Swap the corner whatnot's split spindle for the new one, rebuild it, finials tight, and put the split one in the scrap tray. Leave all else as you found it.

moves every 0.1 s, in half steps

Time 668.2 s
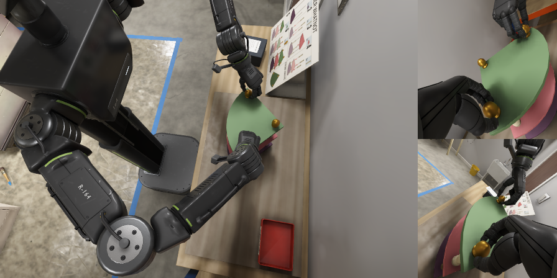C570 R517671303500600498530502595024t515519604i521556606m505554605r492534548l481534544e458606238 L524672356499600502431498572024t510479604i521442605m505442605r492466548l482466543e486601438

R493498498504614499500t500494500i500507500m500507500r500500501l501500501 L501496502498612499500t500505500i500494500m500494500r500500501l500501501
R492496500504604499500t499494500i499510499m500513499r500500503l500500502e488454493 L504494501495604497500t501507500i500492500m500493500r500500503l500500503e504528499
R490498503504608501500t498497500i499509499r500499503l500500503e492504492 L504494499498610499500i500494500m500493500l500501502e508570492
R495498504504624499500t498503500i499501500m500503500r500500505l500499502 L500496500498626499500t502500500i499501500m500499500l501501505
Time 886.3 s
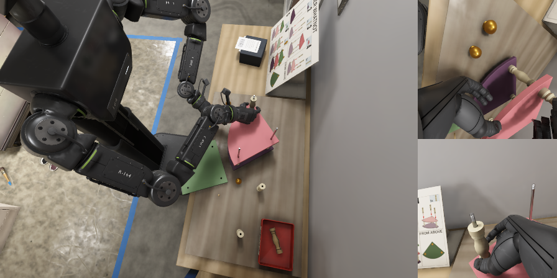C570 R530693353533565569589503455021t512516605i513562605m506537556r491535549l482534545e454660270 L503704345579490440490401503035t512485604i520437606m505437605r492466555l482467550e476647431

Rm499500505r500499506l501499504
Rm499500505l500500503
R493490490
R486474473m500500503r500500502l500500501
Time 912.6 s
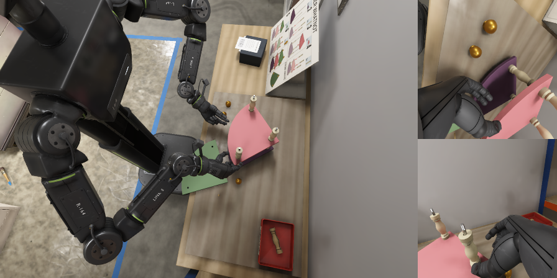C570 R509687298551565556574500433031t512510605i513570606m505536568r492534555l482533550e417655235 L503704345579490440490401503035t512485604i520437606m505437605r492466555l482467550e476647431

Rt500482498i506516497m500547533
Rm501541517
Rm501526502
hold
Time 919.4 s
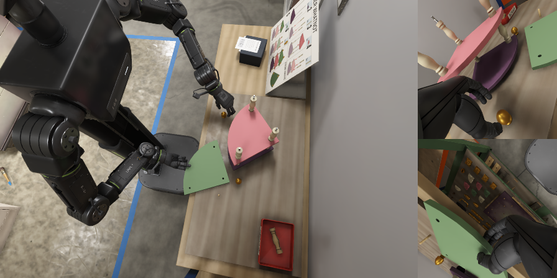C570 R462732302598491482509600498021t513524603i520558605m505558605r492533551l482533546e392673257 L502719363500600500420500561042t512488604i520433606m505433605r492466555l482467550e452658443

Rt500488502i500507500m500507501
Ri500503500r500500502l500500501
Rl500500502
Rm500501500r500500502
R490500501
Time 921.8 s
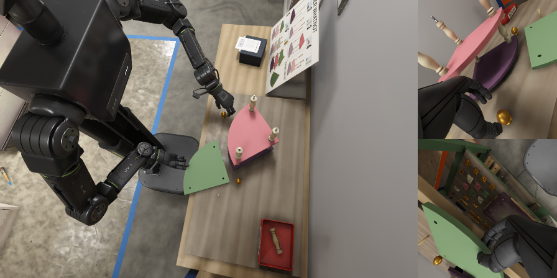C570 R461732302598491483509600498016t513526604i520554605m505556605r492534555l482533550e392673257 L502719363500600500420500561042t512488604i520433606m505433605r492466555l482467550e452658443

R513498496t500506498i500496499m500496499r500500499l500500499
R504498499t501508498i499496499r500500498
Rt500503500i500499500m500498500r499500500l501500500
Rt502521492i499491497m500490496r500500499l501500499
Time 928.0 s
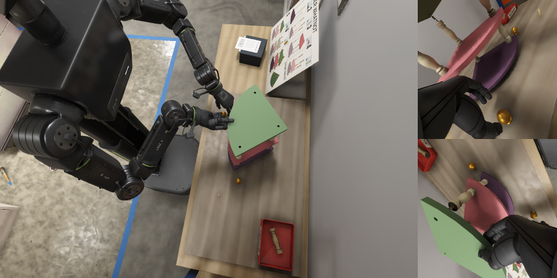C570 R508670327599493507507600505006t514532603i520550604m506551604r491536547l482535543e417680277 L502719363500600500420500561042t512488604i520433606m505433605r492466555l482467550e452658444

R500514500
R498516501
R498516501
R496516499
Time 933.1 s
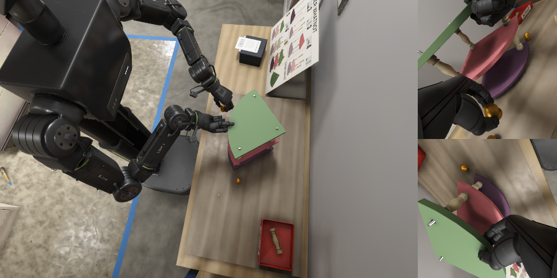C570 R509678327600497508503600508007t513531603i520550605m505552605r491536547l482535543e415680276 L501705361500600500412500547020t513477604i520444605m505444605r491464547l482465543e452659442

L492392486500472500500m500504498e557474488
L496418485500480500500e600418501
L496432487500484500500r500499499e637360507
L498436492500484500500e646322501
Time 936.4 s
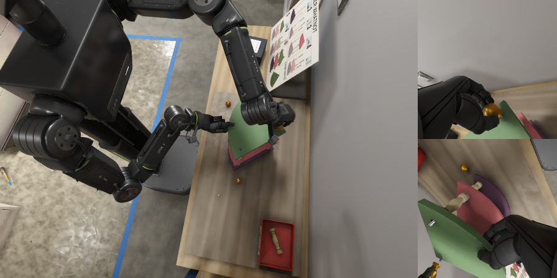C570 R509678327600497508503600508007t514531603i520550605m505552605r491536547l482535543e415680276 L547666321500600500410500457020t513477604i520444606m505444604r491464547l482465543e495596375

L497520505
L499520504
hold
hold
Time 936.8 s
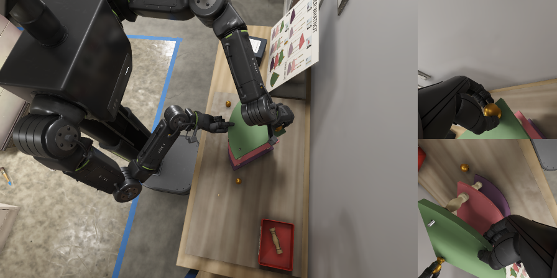C570 R509678327600497508503600508007t513531603i520550605m505552605r491536547l482535543e415680276 L547670321500600500410499457020t513477604i520445605m505444604r491464547l482465543e495598376

hold
L499500502499544498500
L499500502500588500500e516496581
L499500504500622500500
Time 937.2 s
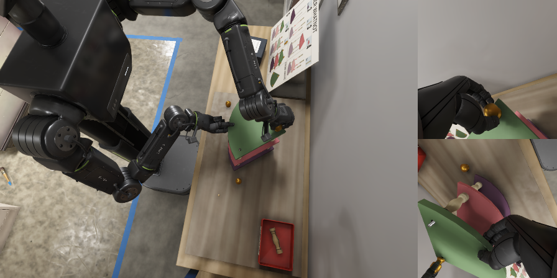C570 R509678327600497508503600508007t513531603i520550605m505552605r491536547l482535543e415680276 L547670321500600500404500474020t513477604i520445605m505444604r491464547l482465543e496597380

L499500504500636500500
L499500502498640499500
L499500502498642499500e504514582
L499500502498634499500
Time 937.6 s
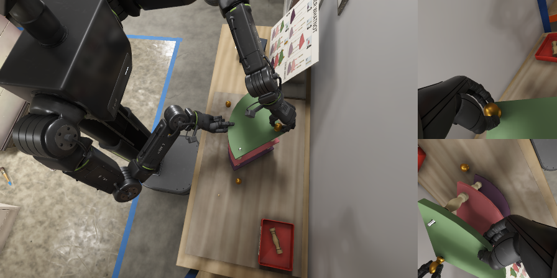C570 R509678327600497508503600508007t513531603i520550605m505552605r491536547l482535543e415680276 L547670321499600501417498555020t514477604i520445605m505444604r491464547l482465543e498598396

L501498502497626497500
L501498502497620497500
L501498502498622499500
L499500502496612499500
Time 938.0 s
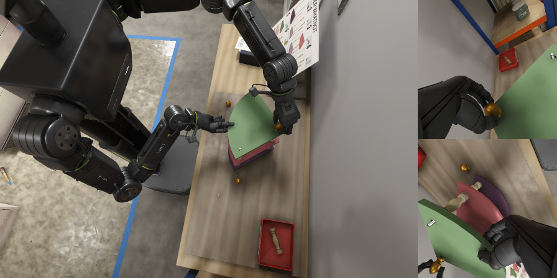C570 R509678327600497508503600508007t513531603i520550605m505552605r491536547l482535543e415680276 L548670321500600502468498595020t515477604i520444606m505444604r491464547l482465543e498607401

L497500503494580500500
L497500503496528499500t499493498i500504499m500502500
L497500503498462501500t500499500i500501500m500501500e500474521
L497500503500414500500t500501500i500499500m500499500
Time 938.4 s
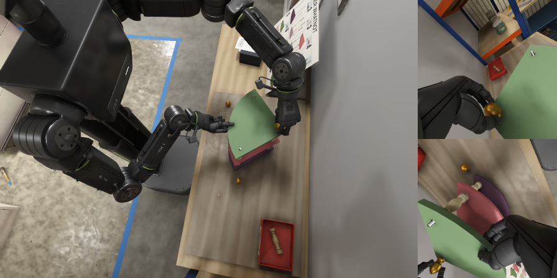C570 R509678327600497508503600508007t513531603i520550605m505552605r491536547l482535543e415680276 L548670322500600500480500598021t514477605i520444606m505444604r491464547l482465543e498613400

L497500503498390501500t500502500i499498500m500498500
L494500502498384501500t500502500i499498500m500498500e500416492
L494498500496380501500t500503500i500498500m500497500
L494498500498370501500t500508500i500492499m500493500r500501502l500501502
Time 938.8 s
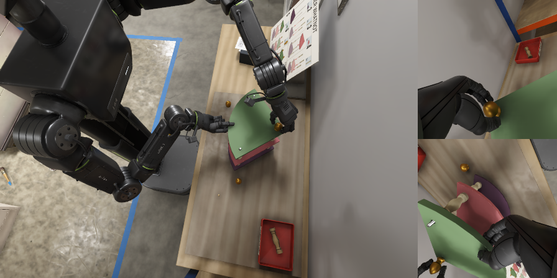C570 R509678327600497508503600508007t513531603i520550605m505552605r491536547l482535543e415680276 L547670322499600501425499567027t514480605i520440606m505441604r491464547l482465543e498600401

L498496499498362499500t499507500i500492499m500492500r500501503l500501503
L499496498497358497500t499501500i500499500m500498501r500502506l501502504
L501494498499358496500t499498500i500503500m500502501r500500504l501501504e493512400
L499496498499360498500t499497500i500501500m500500501r500501506l501501505e486514383
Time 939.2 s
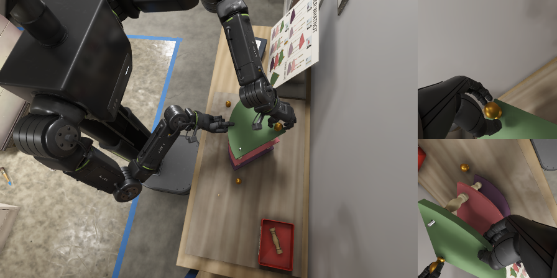C570 R509678327600497508503600508007t513531603i520550605m505552605r491536547l482535543e415680276 L548670322500600499400500496033t513483605i520438605m505437605r492465552l482467547e498598390

L496496499502388499500t499494500i500504500m500504500
L494498500502430499500i500505500m500505500l500500502
Li500505500
L494498502500488500500t500501500i500505500m500505500
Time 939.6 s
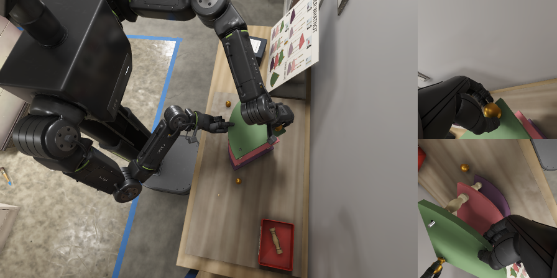C570 R509678327600497508503600508007t513531603i520550605m504552605r491536547l482535543e415680276 L548670322500600500409500458025t512479605i520442605m505442605r492466556l482467550e496599378

L497498503i500505500m500505500
Li500505500m500506500
Li500501500m500506500
Lt500498499i500502499m500501499
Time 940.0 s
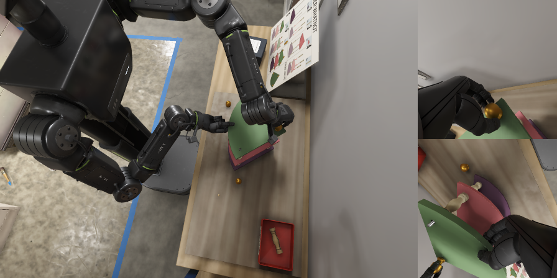C570 R509678327600497508502600508007t513531603i520550605m504552605r491536547l482535543e415680276 L548670322500600499410500457023t512481605i520445606m505446606r492466556l482467550e496600377

L496498499500514500500t501493499i500504499m500502498r500500499l500500499
L498498501500552500500t501488497i499506498m500504497r500500497l500500498
L500500500500594500500t501490498l501500498
L501498502500624500500t500493499i499505499l501500498
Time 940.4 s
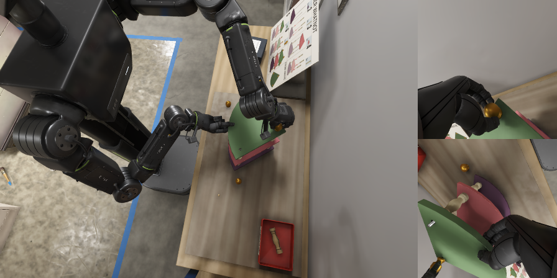C570 R509678327600497508503600508007t513531603i520550605m504552605r491536547l482535543e415680276 L548670322500600500401500486020t513478604i520445605m505446605r492466553l482467548e497599383

L501498502500636500500t500492498r500500498l501499498
L500498500499640498500t501491498i499505499r500500498
L499500498498640499500t501489498i499506499m500505499r500500498l500500498
L499498498498634499500t501489497i499506498r500500498l500500498
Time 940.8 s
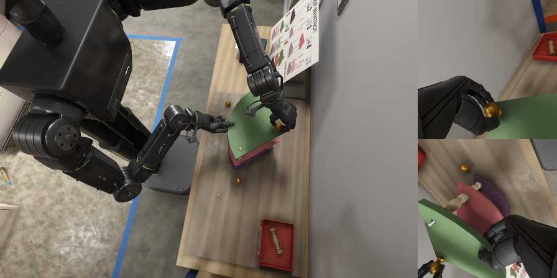C570 R509678327600497508503600508007t513531603i520550605m504552605r491536547l482535543e415680276 L548670322499600501414499551020t513478604i520445605m506446605r492466551l482466546e498599398

L499498498498626499500t500489497r500500498
L499498498497624497500i499507498r500500498l500500498
L499498498496626499500r500499498
L498498501496604499500
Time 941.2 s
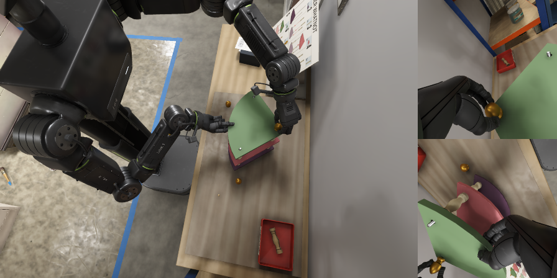C570 R509678327600497508503600508007t513531603i520550605m504552605r491536547l482535543e415680276 L548670321500600502466498594020t514479604i520446605m506447605r492466549l482467544e498610401

Lt499489497i499506498m499504498l500499499
L495498504498500499500t499495499i500502499m500502499
L495496504500440500500t499500500i500499500m500499500r500501501l500500501e502456531
Re502500499 L493496504500400500500t500501500l500501501e504412530
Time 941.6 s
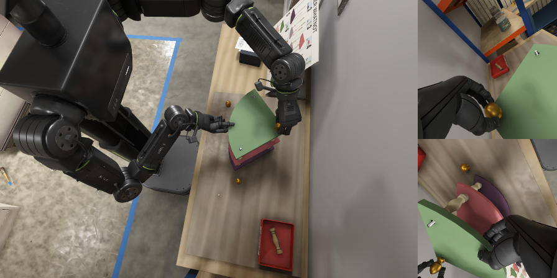C570 R509678327600497508503600508007t513531603i520550605m504552605r491536547l482535543e415680276 L548670321501600501474499596022t513479604i520444605m506446605r492466549l482466544e498613400

L491496505498386501500t501502500i500498500m500498500
L488498503496384501500t501503500i500498500m500498500e499420490
L490498503496378501500t500504500i500496500m500496500e500458471
L496498499498368501500t500507500i499491500m500490499r500500502l501500501e499484452
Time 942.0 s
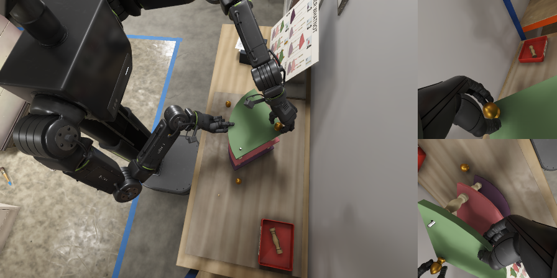C570 R509678327600497508503600508007t513531603i520550605m504552605r491536547l482535543e415680276 L547670322499600501421499561029t513482604i520441605m506441606r492466549l482467544e498599400

L500496500498360499500t499505500i500493500m500490499l501501502
L501496498499356496500t499499500i500499500m500497500r500499504l501500504e495504408
L499496498499358496500i500503500m500503500r500500503
L498496499501368498500t500495500m500503500r500500504l500500504e485514386
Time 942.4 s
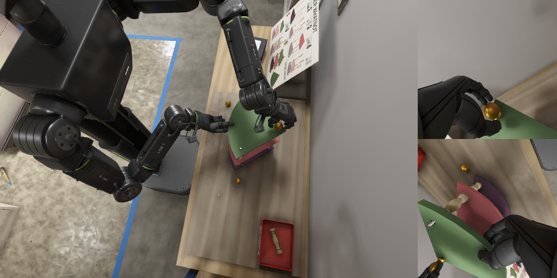C570 R509678327600497508503600508007t513531603i520550605m504552605r491536547l482535543e415680276 L548670322500600499401500489034t513483604i520438605m506437605r492466553l482467548e498599389

L496496499502404499500t500495500i500505500m500505500
L494498500502444499500t500495500i500505500m500505500
L494498502t500496500i500505500
Lt500496500i500506500m500505500
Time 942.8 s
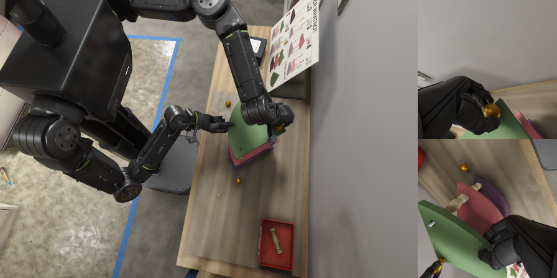C570 R509678327600497508503600508007t513531603i520550605m504552605r491536547l482535543e415680276 L548670322500600500409500458024t513479604i520443606m506442605r492466555l482467550e496600378

Lt500496500i500506500m500505500
Rt503516494i498491497m500491496 Lt500501500i500501500m500505500
Lt500499499i500503499m500501499
Lt500493498i499505498m500502499r500500499l500500499
L496500501500528500500t501488497i499507498m499503498r500500497l500500498
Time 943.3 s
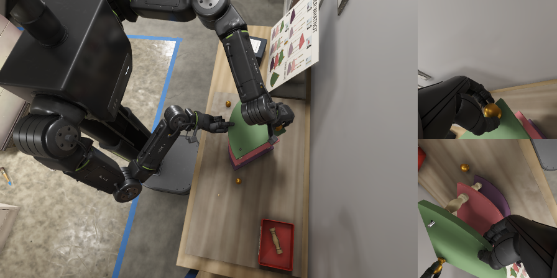C570 R509678327600497508503600508007t513531603i520550605m505551605r491536547l482535543e415680276 L548670322500600500410500457022t513478604i520445606m506444605r492466555l482467550e496601378

L499498502500570500500m499504498l501500498e510482557
L499498502500608500500l501500498
L499498504500630500500m500504499r500500498l501500498e511482599
L499498502500638500500t500488497i499507498r500500498
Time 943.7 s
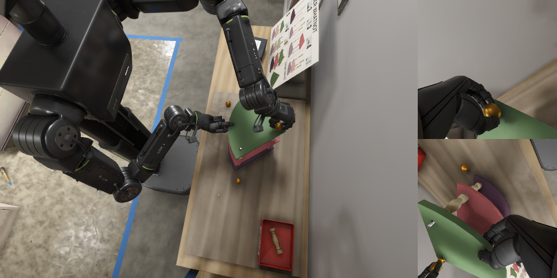C570 R509678327600497508503600508007t513531604i519550605m505552605r491536547l482535543e415680276 L548670322499600500401499512020t514477604i520446605m505445604r492466552l483467547e498598388

L499498502498638501500r500500498l500500498
L499498502498634499500r500500498l500500498
L501498502497626497500m500504499r500500498
L501498502497620497500
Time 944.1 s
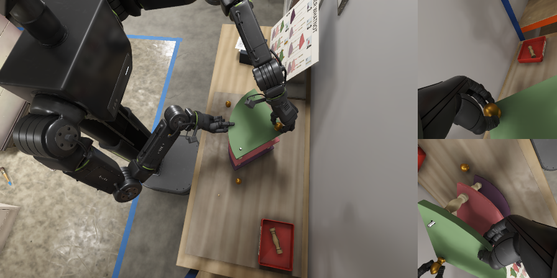C570 R509678327600497508503600508007t513531604i519550605m505552605r491536547l482535543e415680276 L548670322499600501428498569019t513477604i520445605m505444605r492466550l483467545e498600400

L501498502497620497500r500499498l500499498
L501498502496622499500
L499498502494596500500
Lt498490498i499506499
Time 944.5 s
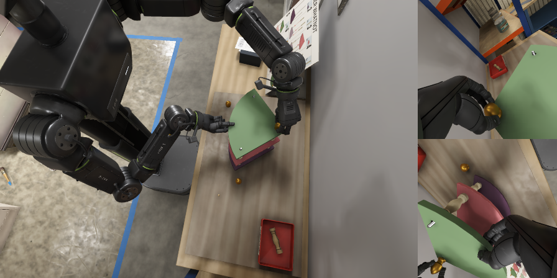C570 R509678327600497508503600508007t513531604i519550605m505552605r491536547l482535543e415680276 L548670322500600501483499598019t514477604i521445605m505445605r492466548l482466544e498613400

L497498503498490501500t499496499i499503499m500501499e500492506
L497498503500432500500t500501500i500499500m500499500l500500501e505444524
L497498503500396500500t500501500m500499500
L495500504498386501500t500502500i500498500m500498500
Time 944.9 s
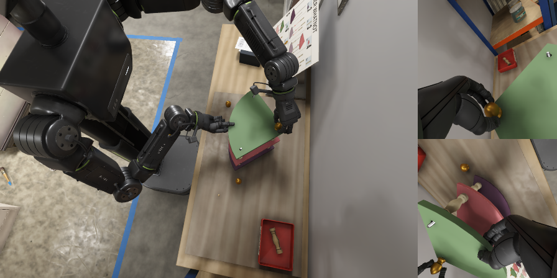C570 R509678327600497508503600508007t513531604i519550605m505551605r491536547l482535543e415680276 L548670322500600501464499593022t514479604i521444606m505444605r492465548l482466544e498607402

L492500502496386501500t500502500i500498500m500497500e498422480
L492498502496378501500t500504500i500495500m500495500r500500501e498452465
L496496499498368499500t500507500i499491499m500493500l500500501
L499496498499360498500t499506500m500493500r500501505e499510436
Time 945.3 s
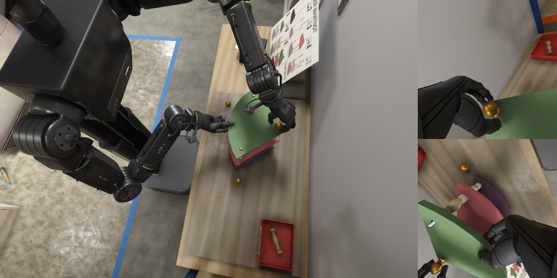C570 R509678327600497508503600508007t513531604i519550605m505551605r491536547l482535543e415680276 L547670323499600501415499552031t514482604i521438606m505438605r492466549l482466545e498597398

L501494498499358496500t499500500i499500500m501500500l500501504
L499496498499358498500
L498496499499370498500t500495500r499500504l500501504e486516390
L494498500502408499500t500494500i500505500m500505500
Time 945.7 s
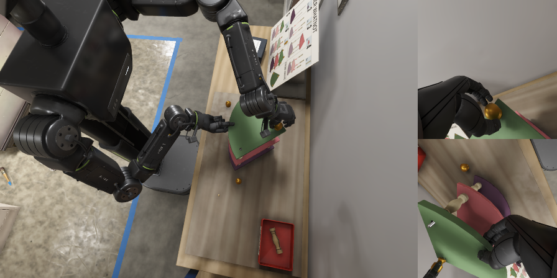C570 R509678327600497508503600508007t513531604i519550605m505551605r491536547l482535543e415680276 L548670322500600499404500471031t513482604i520438606m506438605r492467554l482468549e497600385

L494498500502448499500i500506500m500505500
Lt500496500i500506500
Lt500496500i500506500m500505500
Lt500501500i500506500m500505500
